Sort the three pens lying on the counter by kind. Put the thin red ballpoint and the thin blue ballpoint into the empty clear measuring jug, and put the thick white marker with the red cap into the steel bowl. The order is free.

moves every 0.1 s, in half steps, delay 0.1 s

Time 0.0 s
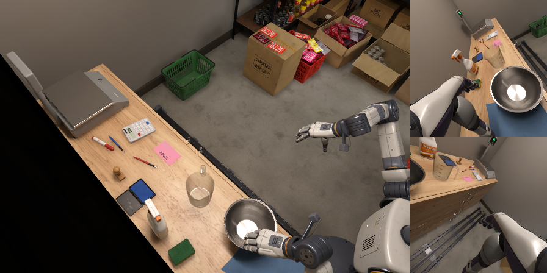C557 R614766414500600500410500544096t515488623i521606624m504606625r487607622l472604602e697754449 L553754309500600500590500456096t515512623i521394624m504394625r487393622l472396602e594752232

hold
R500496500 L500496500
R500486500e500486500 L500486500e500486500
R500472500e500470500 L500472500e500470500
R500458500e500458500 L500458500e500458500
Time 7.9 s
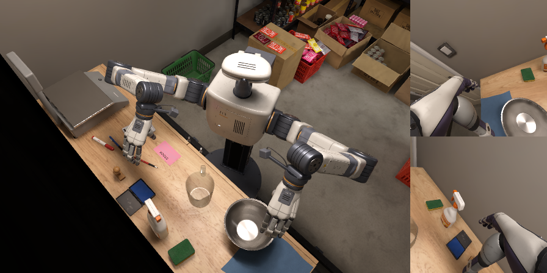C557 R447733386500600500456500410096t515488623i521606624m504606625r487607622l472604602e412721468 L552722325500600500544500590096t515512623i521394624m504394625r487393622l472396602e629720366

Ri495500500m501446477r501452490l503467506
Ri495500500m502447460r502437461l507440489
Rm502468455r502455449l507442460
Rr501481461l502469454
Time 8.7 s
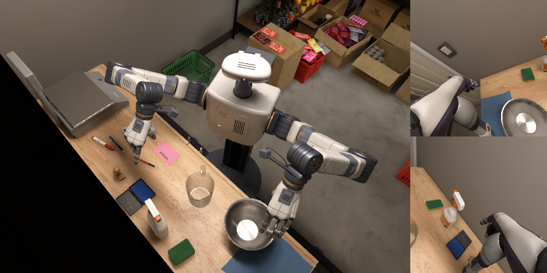C557 R447733386500600500456500410072t515488623i515605624m506544575r490540568l479539562e412721469 L552722325500600500544500590096t515512623i521394624m504394625r487393622l472396602e629720366

R479520517501500502500t500512501i500483498
R461538531501502502500t500512501i500485496
R446552542503502505500t500510498i500488485
R435560549503502505500t500510493i501488485
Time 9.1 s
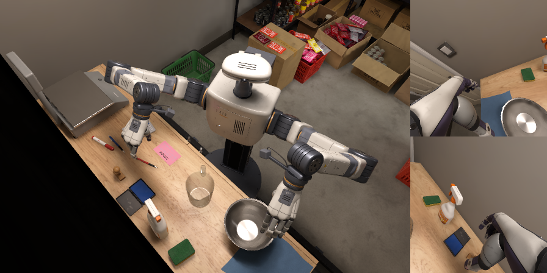C557 R443737390499600501455500410051t515499625i515588623m506543574r490540566l479539560e410725473 L552722325500600500544500590096t515512623i521394624m504394625r487393622l472396602e629720366

R432562553504502507500t500512485i501489488
R432562553504502507500t500511484i501490495
R435562551503502505500t501511488i501497499
R432564553503504505500t500507497i500499500
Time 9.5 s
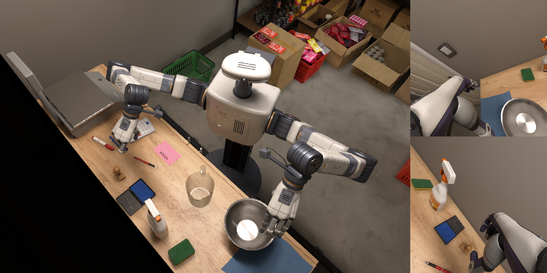C557 R427752402494600503454500411028t516515609i517572607m506543574r490540566l479539560e406737487 L552722325500600500544500590096t515512623i521394624m504394625r487393622l472396602e629720366

R432564553504504507500t500507499i501493498m500500498r500501499l500501498
R432564553504502507500t500504499i500498500m500501500r500501500l500501500
R435562551502502507500m500500501
R434562553503502505500t501501499m500500501r500500501l500500501
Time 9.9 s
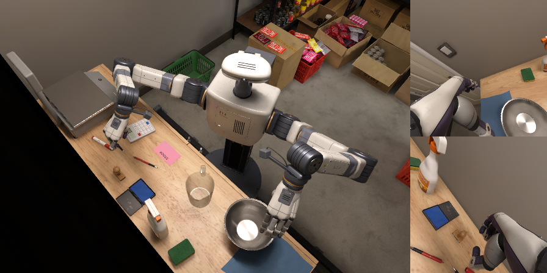C557 R413766413490599506452500412018t516523607i517569607m506544573r490541565l479539559e406749503 L552722325500600500544500590096t515512623i521394624m504394625r487393622l472396602e629720366

R432564553505502505500t501504498i501494498m500500499r500500499l500500499
R432564553504504507500t500499500i500500501m501500500r500499500l500499500
R432562553502504507500t500500501i500501501m500500501e532538560
R434562553502502507500t500499501m500500501r500500501e534538559
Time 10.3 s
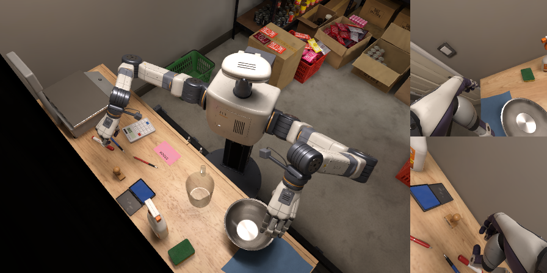C557 R398779425485599509450500413016t517524606i517568607m507544574r490540566l478539559e412759518 L552722325500600500544500590096t515512623i521394624m504394625r487393622l472396602e629720366

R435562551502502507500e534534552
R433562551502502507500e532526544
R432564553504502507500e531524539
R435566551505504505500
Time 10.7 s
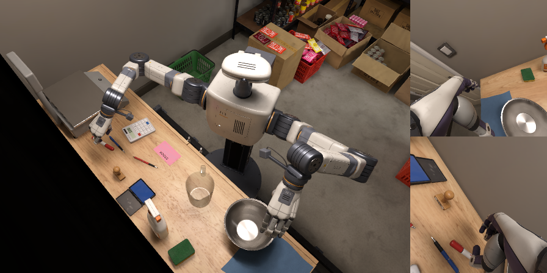C557 R384793436481598511449500414017t517524606i517570608m506544575r490540566l478539560e419766529 L552722325500600500544500590096t515512623i521394624m504394625r487393622l472396602e629720366

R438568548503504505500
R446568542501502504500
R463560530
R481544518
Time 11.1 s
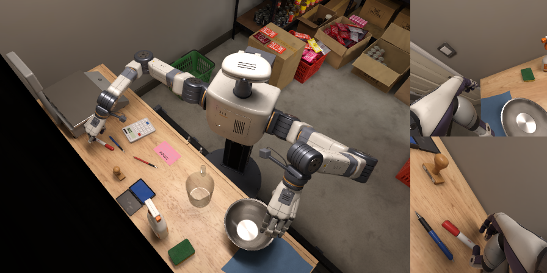C557 R371807446479597514447500415017t517524606i517570608m506544575r490540566l478539560e424768536 L552722325500600500544500590096t515512623i521394624m504394625r487393622l472396602e629720366

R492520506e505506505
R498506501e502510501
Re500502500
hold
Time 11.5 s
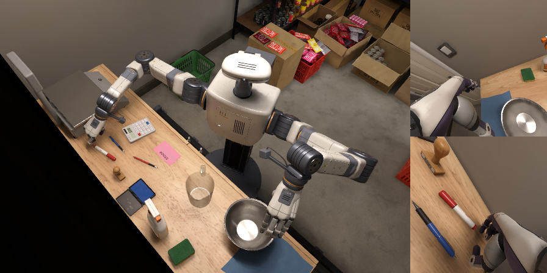C557 R370811447478597513447500415017t517524606i517570608m506544575r490540566l478539560e426770537 L552722325500600500544500590096t515512623i521394624m504394625r487393622l472396602e629720366

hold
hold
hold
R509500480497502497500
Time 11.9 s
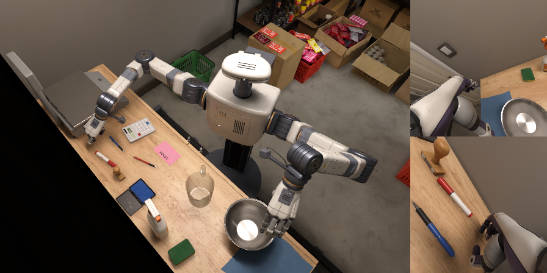C557 R370811447478597513447500415017t517524606i517570608m506544575r490540566l478539560e426769537 L552722325500600500544500590096t515512623i521394624m504394625r487393622l472396602e629720366

R521500460494502492500
R531500438491504485500
R536500425491506481500
R540502419489506480500
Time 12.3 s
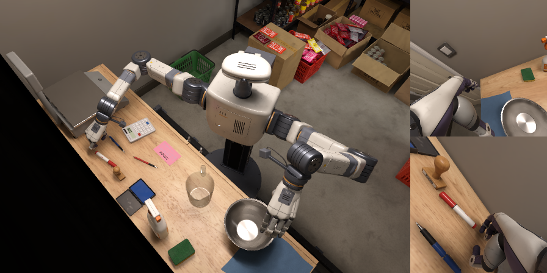C557 R375811437486599509445500416017t517524606i517570608m506544575r490540566l478539560e422767533 L552722325500600500544500590096t515512623i521394624m504394625r487393622l472396602e629720366

R539502423488506482500
R533500438490504485500
R522500456492504490500
R512500476495502495500
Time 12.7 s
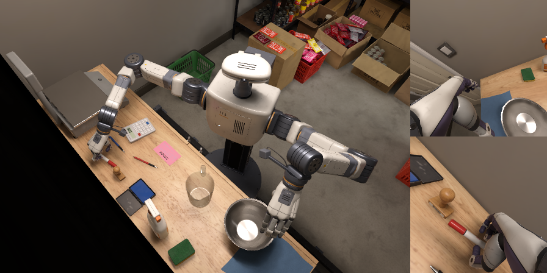C557 R382812423498600502442500418018t517524606i517570608m506544575r490540566l478539560e415763524 L552722325500600500544500590096t515512623i521394624m504394625r487393622l472396602e629720366

hold
hold
hold
R499516502500502500500
R499532502499504498500
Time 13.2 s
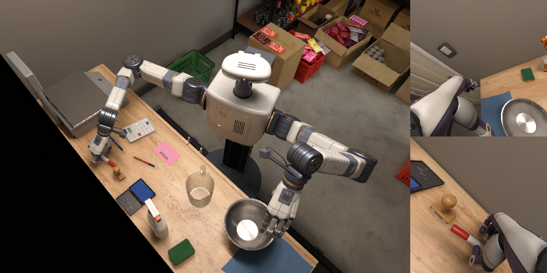C557 R384812421499600500442500419018t517524606i517570608m506544575r490540566l478539560e414762522 L552722325500600500544500590096t515512623i521394624m504394625r487393622l472396602e629720366

R499540502
R499534502
R499520502
R500506500
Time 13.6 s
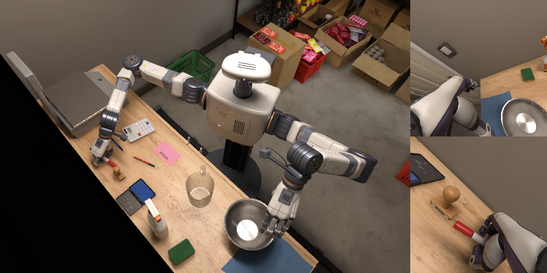C557 R384819421501600500440500420018t517524606i517570608m506544575r490540566l478539560e414762522 L552722325500600500544500590096t515512623i521394624m504394625r487393622l472396602e629720366

hold
Rt501505500i501495500
hold
Ri500495500
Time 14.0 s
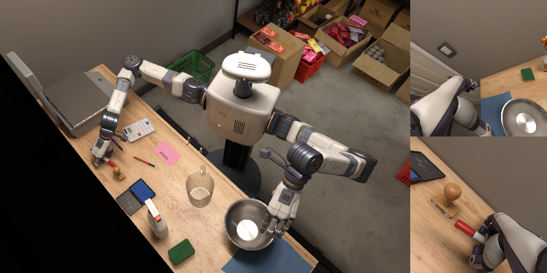C557 R384820421501600500440500420014t517526606i518568608m506544575r490540566l478539560e414762522 L552722325500600500544500590096t515512623i521394624m504394625r487393622l472396602e629720366

Rt500502500i500495500
Ri500495500
Rt500501500i501495500
Rt500503500i501494500
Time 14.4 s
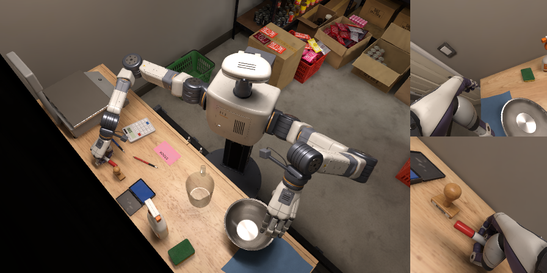C557 R384820421501600500440500420008t518529607i518562608m506544574r490540566l478539560e414762522 L552722325500600500544500590096t515512623i521394624m504394625r487393622l472396602e629720366

Rt500504500i501494500
Rt500500499i500499499
Rt500503498i500497497m500500499r500500499l501501499
Rt501506496i501494495m500500497r500500497l501500497
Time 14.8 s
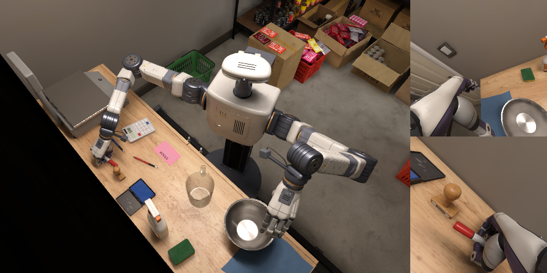C557 R384820421501600500440500420006t517530607i518559609m506544574r490540566l478539560e414762522 L552722325500600500544500590096t515512623i521394624m504394625r487393622l472396602e629720366

Rt501508496i502492495l501501497
R500498500t501506497m500500497r500500497
R500488500t500507498i501490496m500500497r500500497l501500497
R500476500m500500497r500500497l500500498
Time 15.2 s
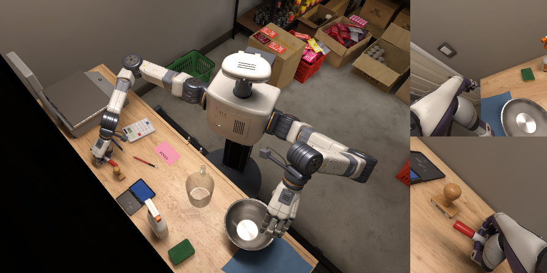C557 R384819421501600500440500420003t518533605i519559608m506544571r490540563l479540557e414762522 L552722325500600500544500590096t515512623i521394624m504394625r487393622l472396602e629720366

R500460500t500507497m500500497r500500497l500500498
R500450500m500500497r500500497l500500498e504508501
R500448500
R501454498i502491495m500500497r500501497l500501498
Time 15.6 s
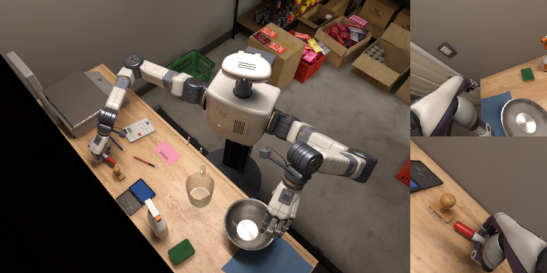C557 R384811421500600500440500420003t518533606i518559608m506544567r490540559l479540554e414763522 L552722325500600500544500590096t515512623i521394624m504394625r487393622l472396602e629720366

R500474500
Rm500500497l500501498
hold
R500500500m500501498r499501499l500501499
